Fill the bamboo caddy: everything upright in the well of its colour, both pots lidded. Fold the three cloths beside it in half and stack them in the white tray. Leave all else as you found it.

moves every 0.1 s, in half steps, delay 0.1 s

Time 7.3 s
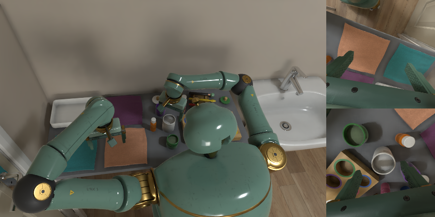C552 R521723411501600500409500541082e592678423 L460707363500600500404500471110e434647296

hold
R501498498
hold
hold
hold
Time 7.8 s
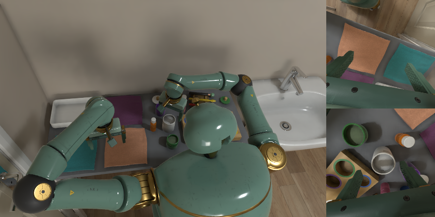C552 R521723411500600501409500541079e592679423 L460707363500600500404500471110e434647296

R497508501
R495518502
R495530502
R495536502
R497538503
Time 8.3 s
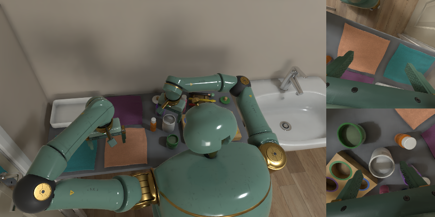C552 R520728411500600500409500541079e591682424 L460707363500600500404500471110e434647296

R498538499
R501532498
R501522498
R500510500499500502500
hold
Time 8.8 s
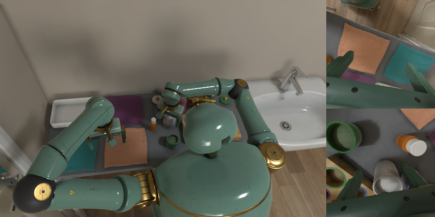C552 R520736412500600501409500541079e591687424 L460707363500600500404500471110e434647296

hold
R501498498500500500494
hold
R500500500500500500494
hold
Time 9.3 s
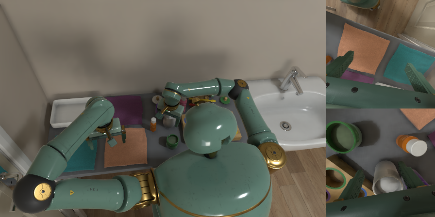C552 R520736412500600500409500541067e592688425 L460707363500600500404500471110e434647296

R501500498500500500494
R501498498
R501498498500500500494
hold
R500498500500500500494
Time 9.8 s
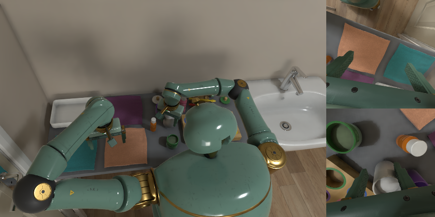C552 R520736412500600500409500541055e591688425 L460707363500600500404500471110e434647296

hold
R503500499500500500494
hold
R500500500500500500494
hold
